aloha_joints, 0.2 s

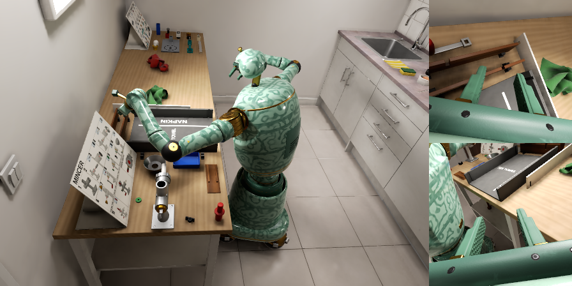R joints 42 90 -16 119 -44 80 -97, 425 -243 973, -4 94 -34, 100 5 0, 50. L joints 84 74 -40 97 -122 81 8, 647 446 968, 72 -17 -68, 8 -94 32, 44. Torso joints 137. Base. Camera -371 1201 1811, 40 -65 -65, -81 -58 8
[1.462, 1.297, -0.699, 1.695, -2.127, 1.412, 0.146, 0.40, 0.741, 1.563, -0.284, 2.077, -0.772, 1.391, -1.689, 0.45, 0.137, 0.000, 0.000, 0.000]

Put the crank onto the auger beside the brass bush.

[1.582, 1.211, -0.802, 1.588, -2.351, 1.604, 0.192, 0.40, 0.741, 1.562, -0.284, 2.077, -0.774, 1.392, -1.689, 0.45, 0.137, 0.000, 0.000, 0.000]
